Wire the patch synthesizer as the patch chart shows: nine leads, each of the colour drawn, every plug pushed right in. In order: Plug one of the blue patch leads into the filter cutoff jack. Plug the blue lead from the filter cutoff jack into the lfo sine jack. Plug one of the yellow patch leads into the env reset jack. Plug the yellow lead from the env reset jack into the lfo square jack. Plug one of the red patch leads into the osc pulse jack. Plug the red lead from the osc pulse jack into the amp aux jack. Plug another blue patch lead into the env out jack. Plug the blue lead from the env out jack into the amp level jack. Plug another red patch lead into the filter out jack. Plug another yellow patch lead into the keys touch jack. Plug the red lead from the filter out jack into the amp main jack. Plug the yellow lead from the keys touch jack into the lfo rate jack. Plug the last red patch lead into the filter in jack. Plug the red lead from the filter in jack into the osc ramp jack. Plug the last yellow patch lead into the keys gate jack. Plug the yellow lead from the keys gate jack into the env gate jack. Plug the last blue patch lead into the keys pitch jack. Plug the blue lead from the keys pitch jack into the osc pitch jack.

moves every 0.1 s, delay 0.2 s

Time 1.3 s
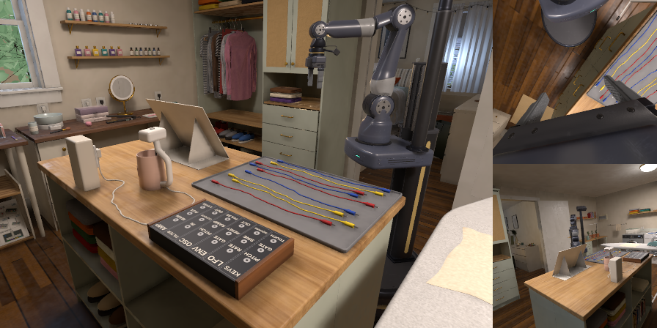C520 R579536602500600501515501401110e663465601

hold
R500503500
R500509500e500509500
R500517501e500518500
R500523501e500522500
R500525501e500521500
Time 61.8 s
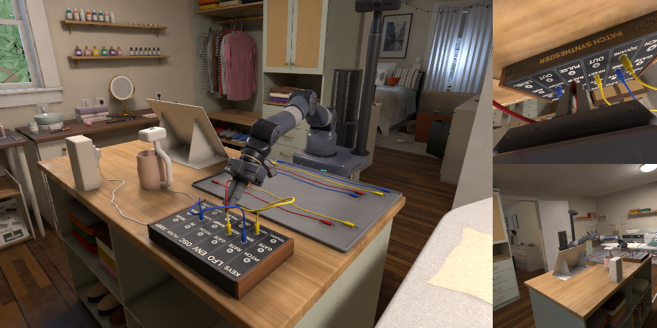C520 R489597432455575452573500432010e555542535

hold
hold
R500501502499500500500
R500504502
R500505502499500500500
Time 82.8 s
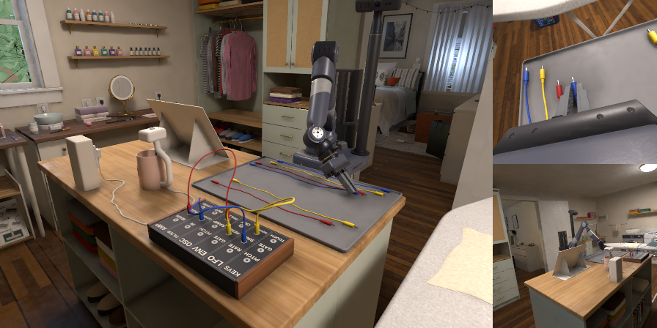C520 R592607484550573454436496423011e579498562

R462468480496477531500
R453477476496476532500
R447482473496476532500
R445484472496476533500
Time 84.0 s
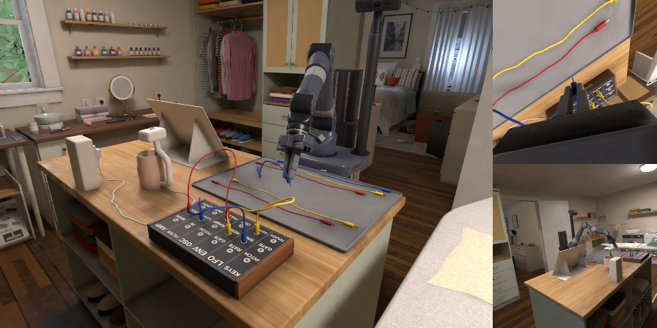C520 R527590458472582451568481429011e572503558

R460513452497487517500
R464510449498494508500
R469508453499498503500
R473506458
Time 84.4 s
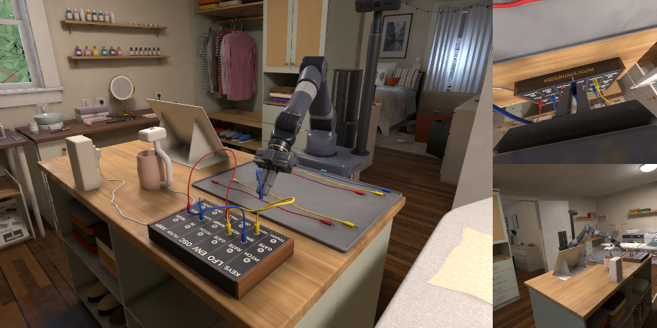C520 R509595439463572442584500446011e564519545

R479506467
R485507477
R492504488
hold
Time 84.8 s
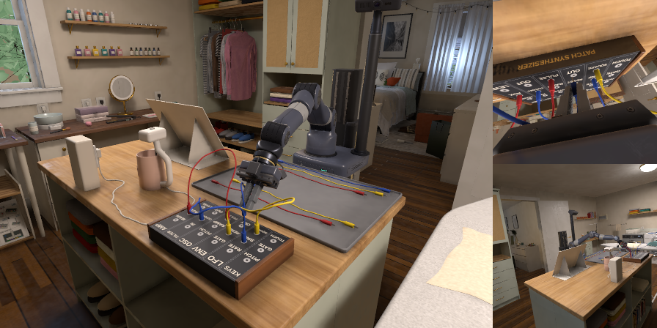C520 R499598424462572442584500446011e558541534

hold
hold
hold
hold
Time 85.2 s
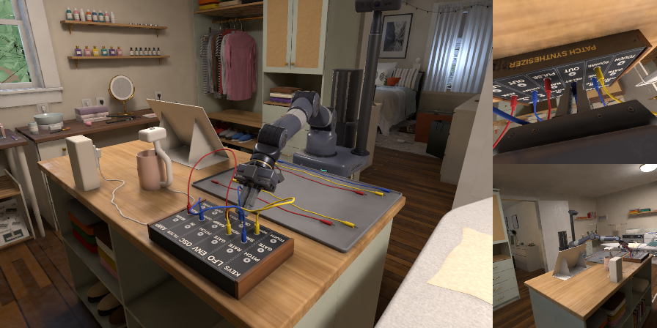C520 R499599423462571441584500446011e558543534

hold
R500500501
R501502501499500500500
R501504502
R501504502
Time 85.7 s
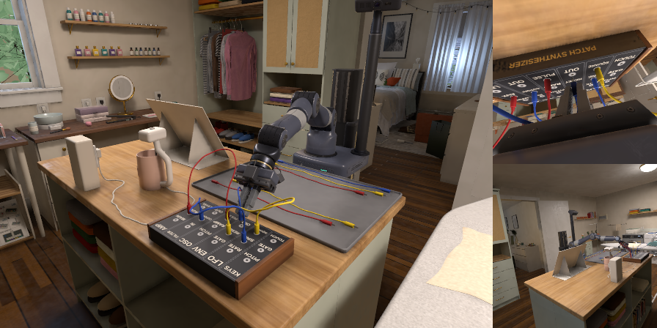C520 R499599423462571441584500446011e558543534

R500504501
R500504501
R500505502
R500507502
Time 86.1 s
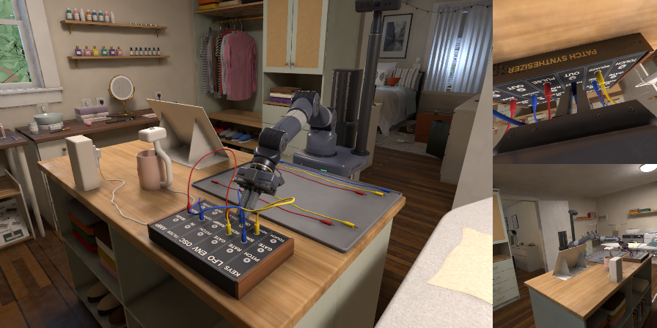C520 R499601423462571440584500446011e558543534

R500509502
R500508502502500499500
R500510502
R501512503
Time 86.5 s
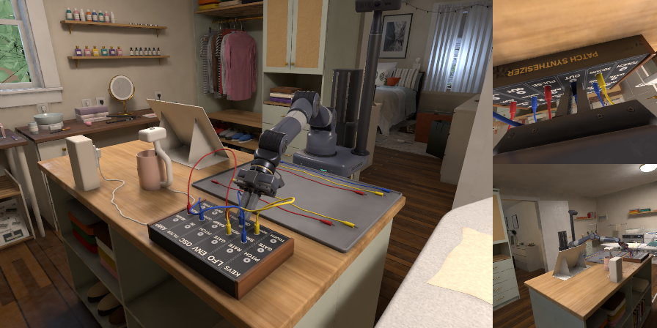C520 R499602423462571440584500446011e557544533

R501514503502500499500
R501516503
R501514503
hold
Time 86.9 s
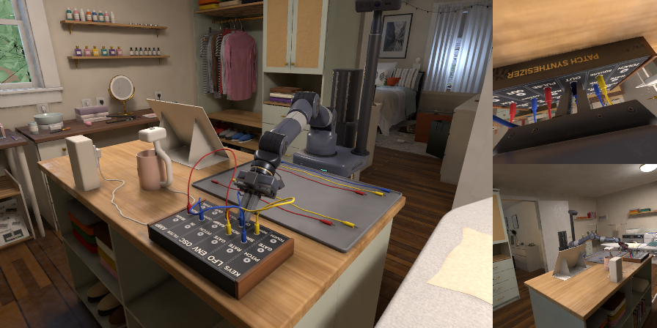C520 R499604423462570440584500446011e557544533

R500511503
R500509503
R500507502502500499500
R500504502501500499500
R500503502
hold
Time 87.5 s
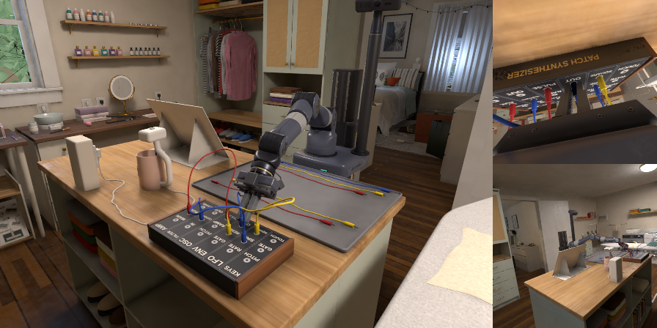C520 R499604423462571440584500446011e557545533

hold
hold
R500499501500500500500
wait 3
R500499501500500500512
R500501502
R500502502
hold
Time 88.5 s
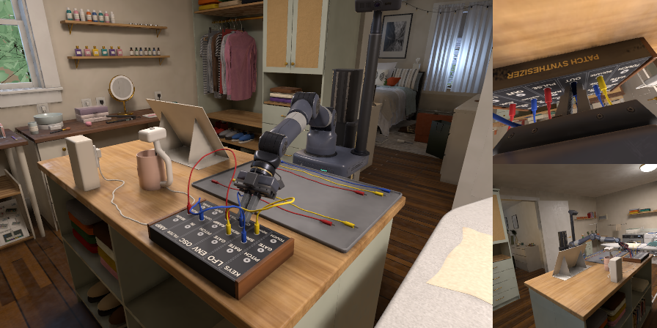C520 R499604423462571441584500446019e557545533

R502495505
R507485512
R512474521
R518465530
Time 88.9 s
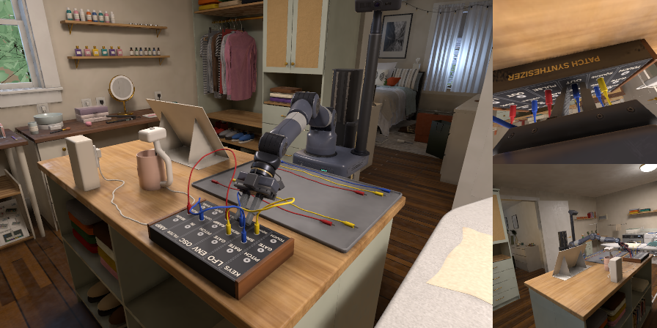C520 R500603425462571441584500446023e558539535

R523464538
R527468545501500499500
R530476550506498497500
R532484553514496494500
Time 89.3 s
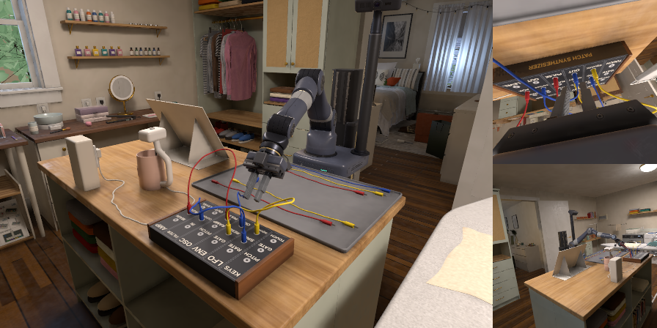C520 R508589438462571440584500446023e565515548

R532493555521495492500
R531500556525494490500
R530506557527494489500
R527511558528494489500
